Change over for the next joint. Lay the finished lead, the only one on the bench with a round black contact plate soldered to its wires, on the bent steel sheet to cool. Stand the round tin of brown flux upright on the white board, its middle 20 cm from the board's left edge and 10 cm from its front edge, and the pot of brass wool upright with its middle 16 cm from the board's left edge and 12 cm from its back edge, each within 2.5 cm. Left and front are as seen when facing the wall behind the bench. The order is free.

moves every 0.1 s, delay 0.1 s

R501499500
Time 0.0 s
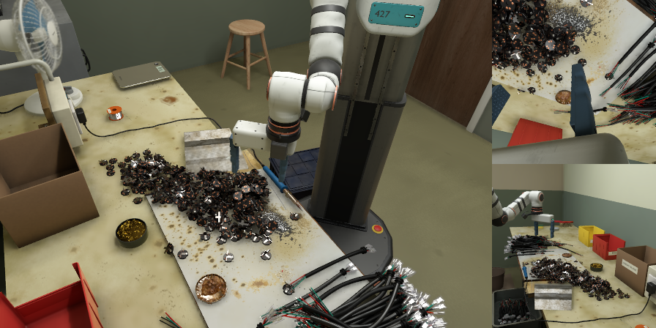C541 R519637397500600500596500471096e550604453

R498497495498499501500
R492493486495499501500
R485487475491498502500
R478481464486497503500
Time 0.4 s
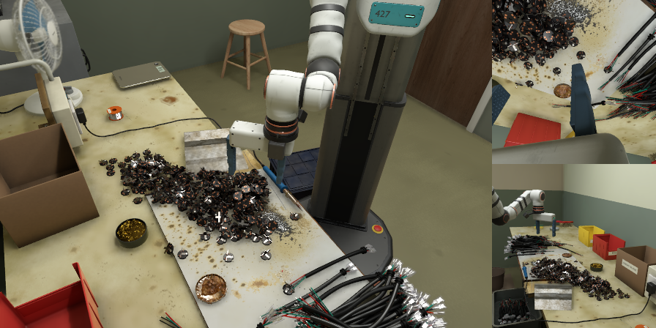C541 R516635393499600495596500473096e549603452

R474477458484496504500
R473476455483496504500
R473474454482496504500
R472473454481496504500
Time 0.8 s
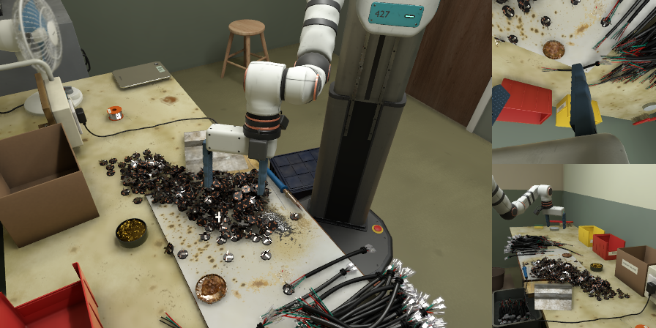C541 R505626374495596472598499479096e540596446

R473474456481497504500
R475475459482497504500
R481478467485498504500
R487484478489499503500
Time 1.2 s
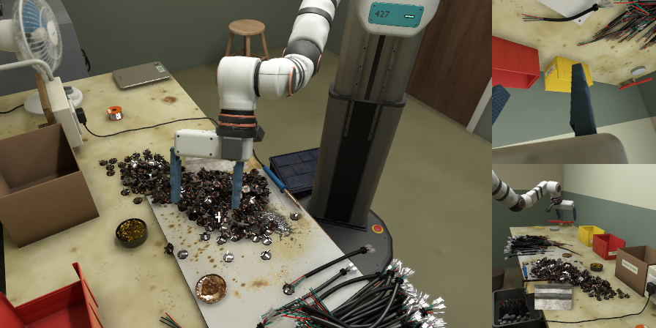C541 R492614354492584447599500485096e532585439

R493491489
R498495496497500501500
R501498500
hold
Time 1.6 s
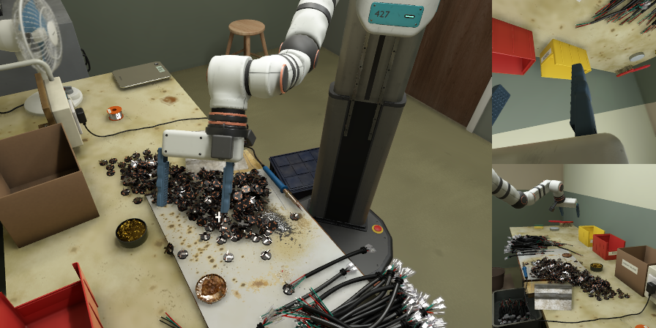C541 R490612351492581442599500486096e531583439

hold
R501501500
R502505500e500504500
R502509501e500511500
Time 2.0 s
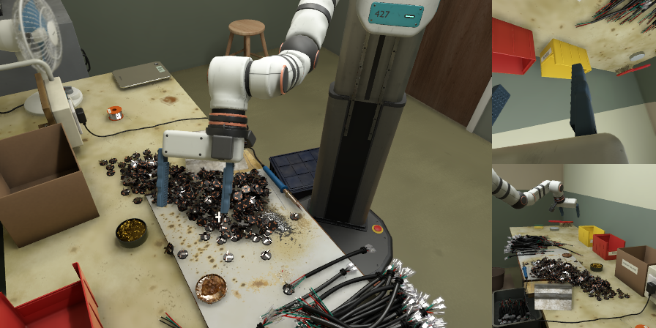C541 R490613351491581442599500486096e531584439

R501514501e499516500
R501518501e499519500
R501523501e500521500
R501525501e500521501
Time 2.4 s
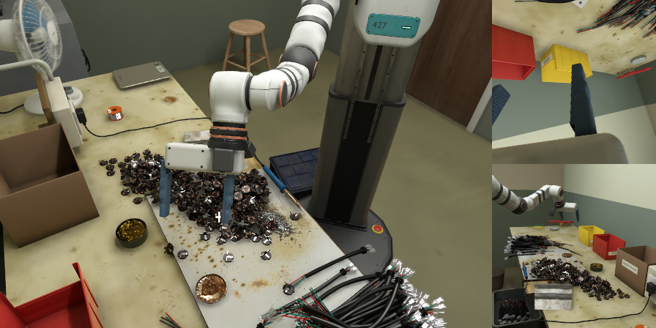C541 R490622351491581442599500486096e531592439

R502522501e500520500
R502518501e500519500
R501517501e500518499
R501517501e499518499
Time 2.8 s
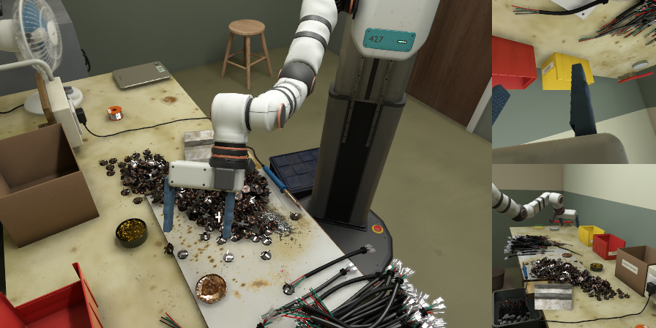C541 R490631351491581442599500486096e531601439

R501518500e500519499
R501520500e500520499
R501519501e500520500
R501519501e500520500
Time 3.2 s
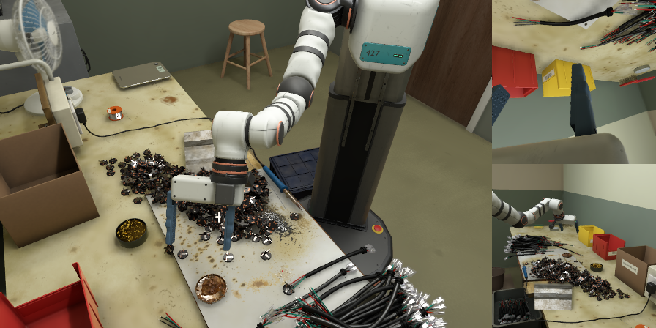C541 R490640351491581442599500486096e531610439

R502519501e500520500
R502519501e500520500
R501518501e500519500
R501519501e499519500
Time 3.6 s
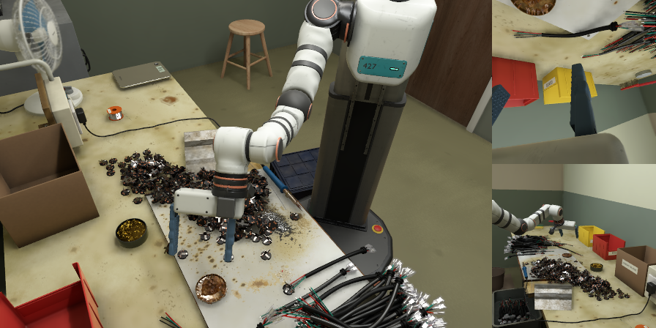C541 R490648351491581442599500486096e531617439

R501519501e500519500
R501518500e500518499
R501517500e499518499
R501518501e500519500
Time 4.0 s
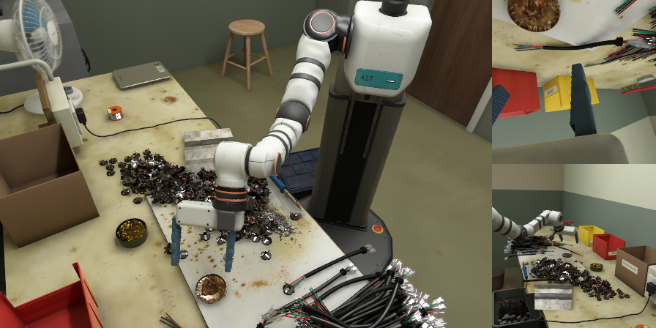C541 R490657351491581442599500486096e531627439

R501518501e500519500
R501518501e500519500
R501517501e500518499
R501514501e499517499
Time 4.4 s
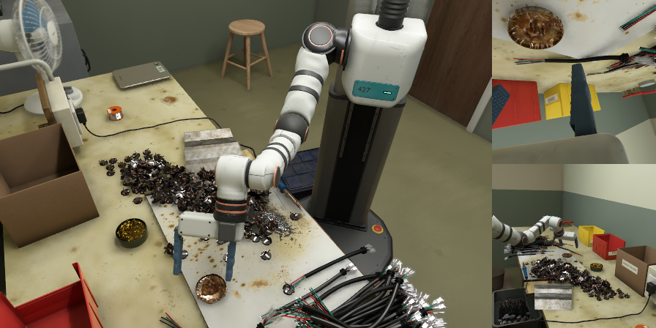C541 R490665351491581442599500486096e531634439

R501509500e499514498
R501504500
hold
hold
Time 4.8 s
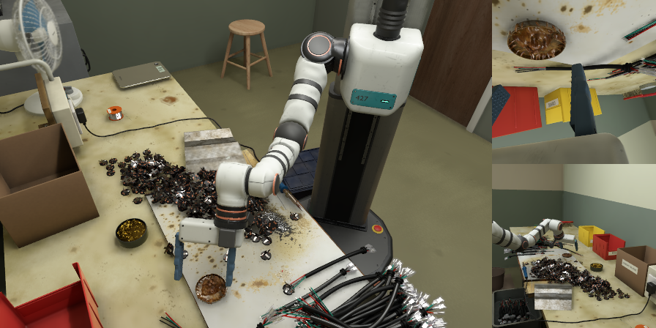C541 R490668351491581442599500486096e531639439

hold
hold
R503506502502502500500
R504513503503503499500
R504518502
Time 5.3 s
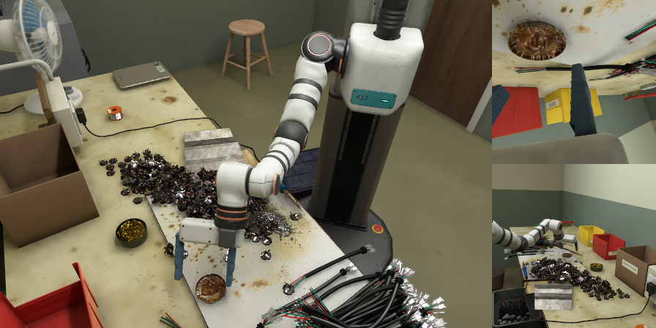C541 R490670351491582443599500484096e531640438

R502519502501501500500
R501516502
R501511501500500500461
R501505501
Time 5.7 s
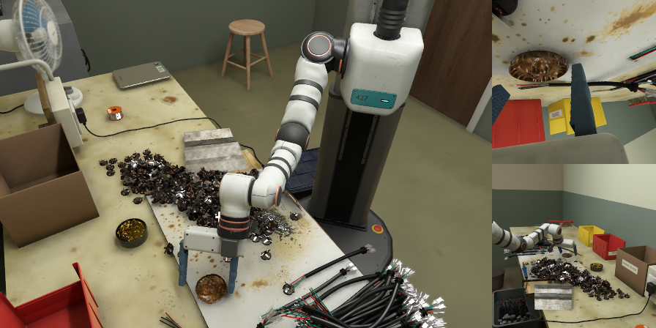C541 R491678352490583445599500483096e532641439

R499501501
R498499501
R498499501
hold
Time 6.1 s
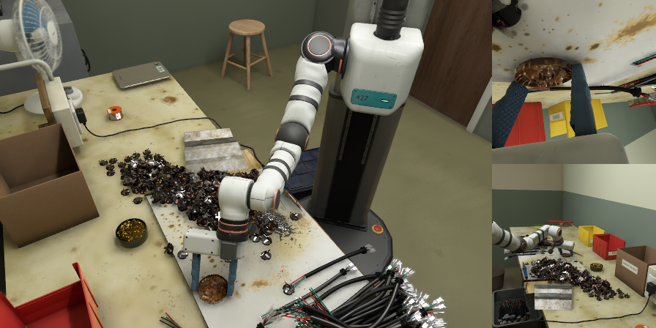C541 R490679352491583445599500483067e531641439

hold
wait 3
R502498501
hold
R502499501
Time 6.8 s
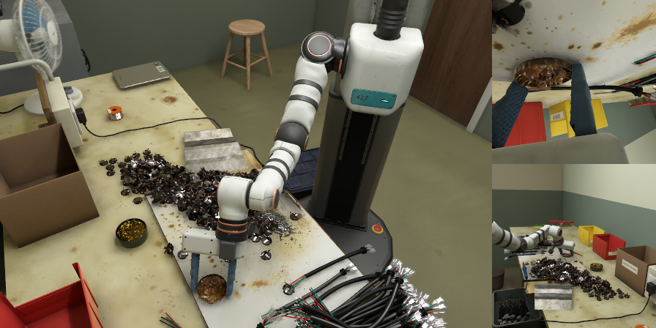C541 R490678352491583445599500483067e531641439

hold
hold
R501489500
R502479501
R507474505500497500500
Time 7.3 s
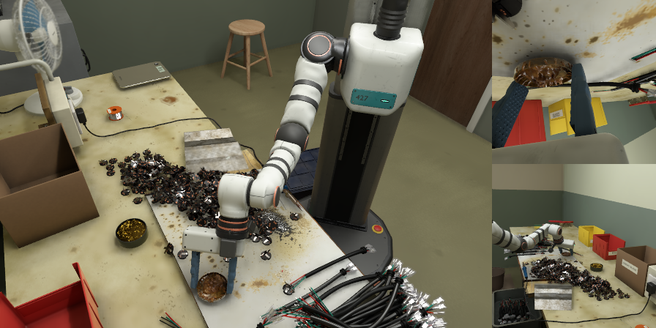C541 R490675352491583445599500483067e532641439

R515476510500493500500
R525485517500488500500
R533495523500484500500
R538499528499482500500
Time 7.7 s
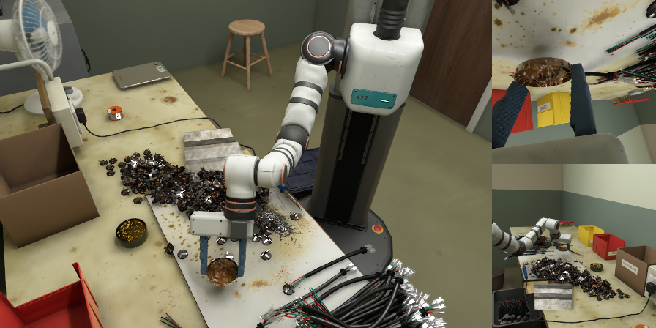C541 R500667359499582443600501498067e533648444

R540499530499481499500
R541499532500481499500
R541500533500480499500
R542501534500480499500
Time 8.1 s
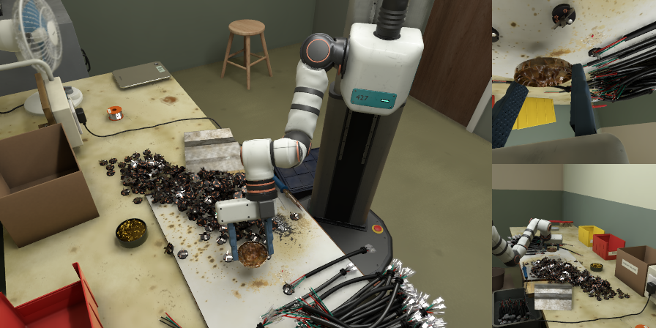C541 R517667372514582444597501526067e538658453

R541502534500480500500
R538505533500481500500
R534509530500483499500
R522516520501488499500
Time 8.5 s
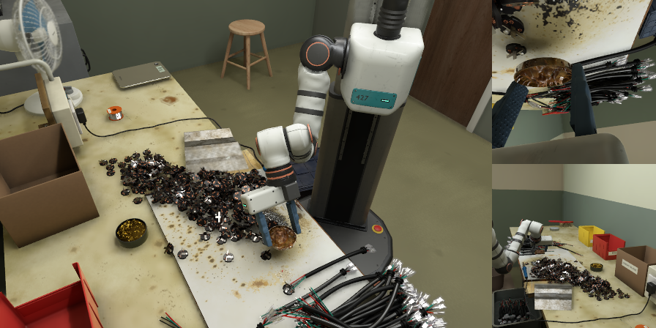C541 R533669386528581449586502550067e545664462

R511522510502494500500
R504522504502497501500
R502516502502499501500
R501508500
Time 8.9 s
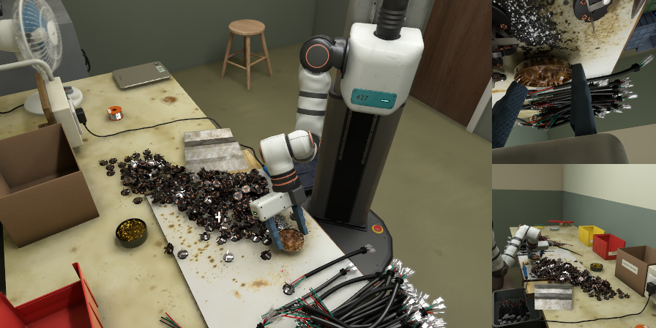C541 R535678389531583453583500556067e548666465

R501503500
hold
hold
R502499501500500500510
hold
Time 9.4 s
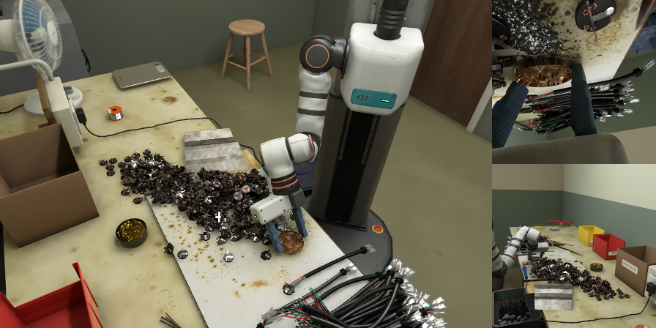C541 R535679389531583453583500556067e548666466

R502499501
R502499501
hold
hold
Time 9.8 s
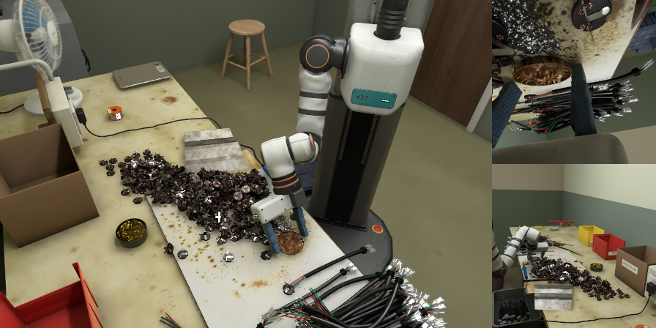C541 R536678389531583453583500556077e549666466

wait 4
R500500500
hold
hold
hold
R501490500499500500500
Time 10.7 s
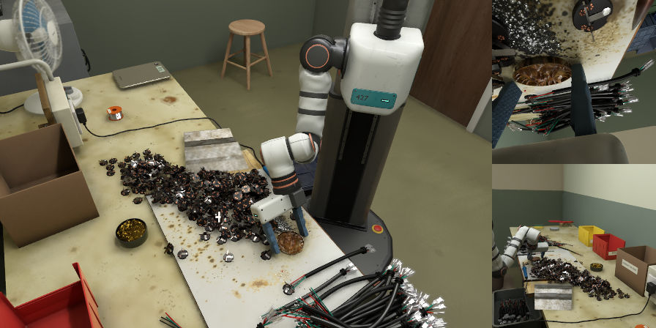C541 R536678389531583454583500556077e548666466

R499480499498501499506
R491476497498505499500
R482477496499509500515
R472486496501513501500
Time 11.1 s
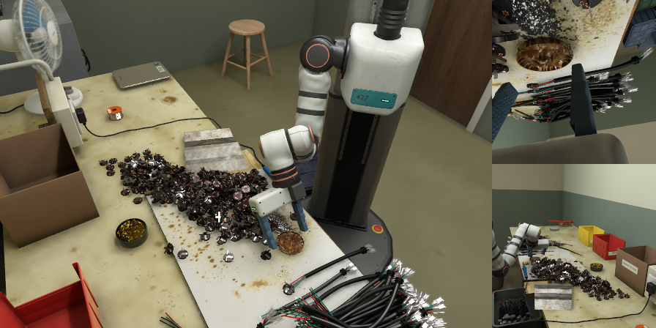C541 R534671388530582451585501553083e545665464

R464496495501516501503
R460500495501518501500
R459499495502518502500
R459499496502518502500
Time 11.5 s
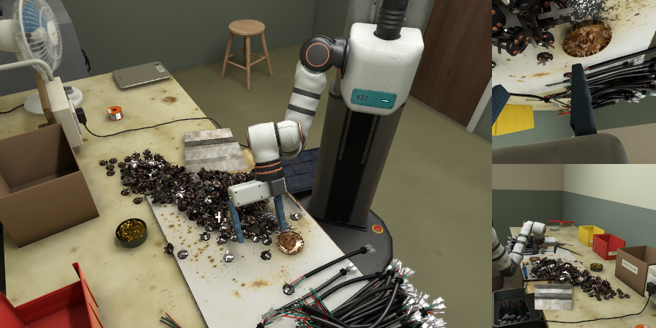C541 R516668386515583446596501529096e532662465

R458499496501518502500
R457499496500518502500
R457499497500518502500
R458499497501519502500
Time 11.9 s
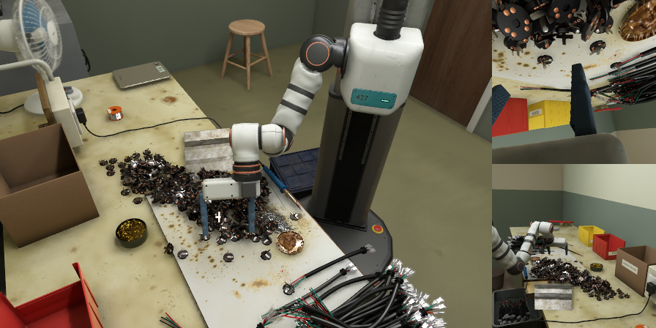C541 R497668384499584446600502502096e523658465

R458499497500519501500
R457499498500518501500
R456499499500518502500
R457499499499518502500
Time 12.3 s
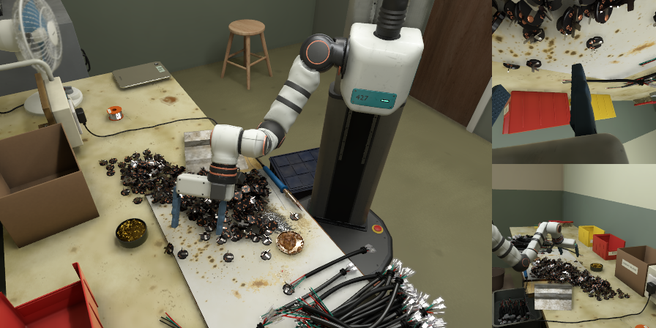C541 R478667383484584449597503475096e518653462

R457499499499519501500
R457499499499519501500
R458499500499518501500
R458499501498518502500
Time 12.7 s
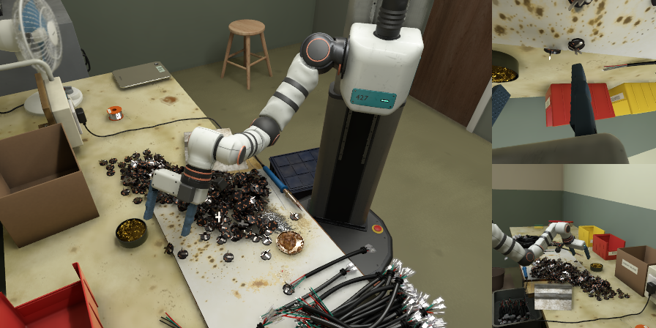C541 R459667383470584454586503449096e514646457

R458499502498518502500
R460498502498518501500
R463498502497517501500
R472498503498513502500
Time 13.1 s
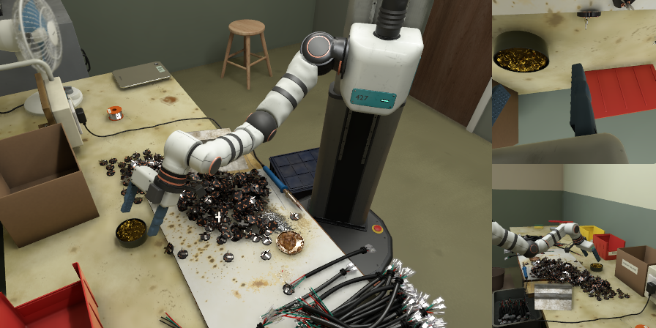C541 R442667384460582460572501430096e512639452

R482499503499508502500
R492499502499504501500
hold
hold
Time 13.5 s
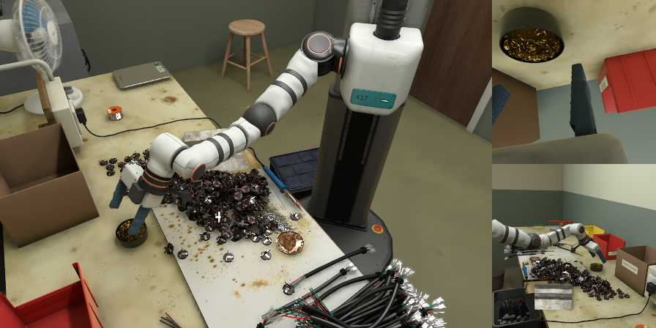C541 R433667384454581464562500421096e510632448

hold
hold
R504508501
R506516501500501500500
R505521501
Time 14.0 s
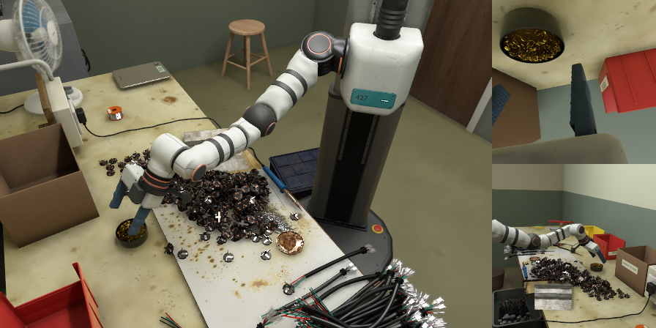C541 R434670385453581464561500421096e511634448

R503521501
R502519501
R502514501500500500467
R501507502
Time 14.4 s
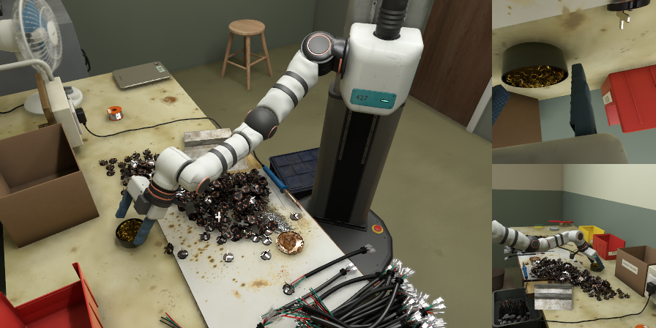C541 R435678385453581464561500421096e512635448

R500501503
R500498503
R500498503
hold
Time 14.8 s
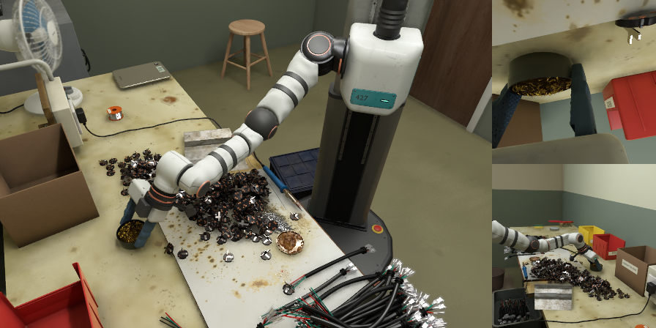C541 R434680385453581464561500421074e512636449

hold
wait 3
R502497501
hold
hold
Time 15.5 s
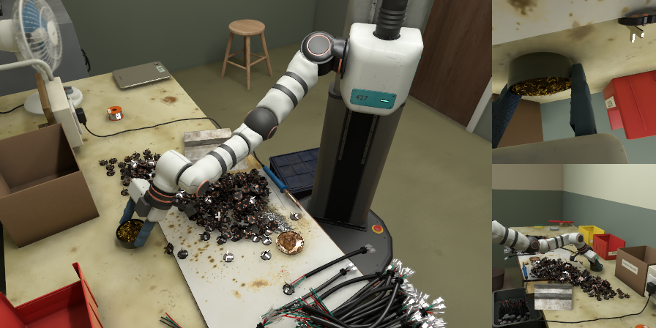C541 R434680386453581464561500421074e512636449

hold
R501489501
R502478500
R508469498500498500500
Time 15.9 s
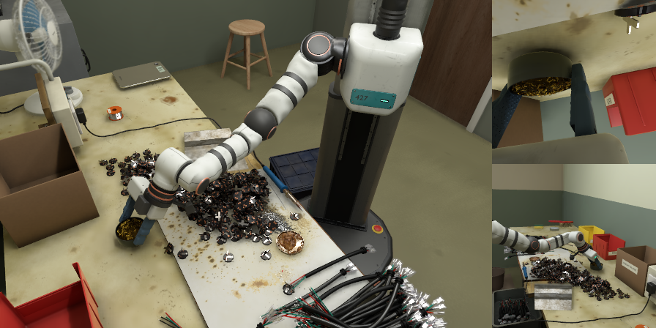C541 R434675385453581464561500421075e511636450

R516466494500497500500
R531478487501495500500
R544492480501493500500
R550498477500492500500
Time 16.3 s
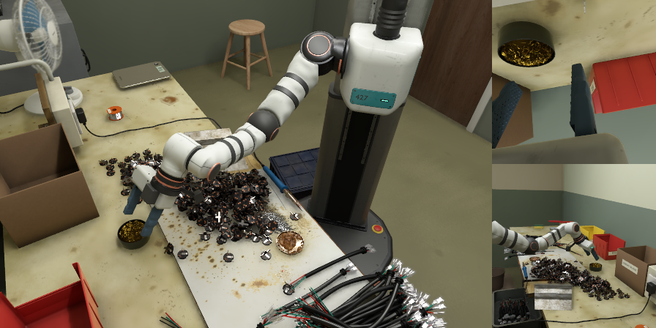C541 R446666380456581462566501425076e515640449

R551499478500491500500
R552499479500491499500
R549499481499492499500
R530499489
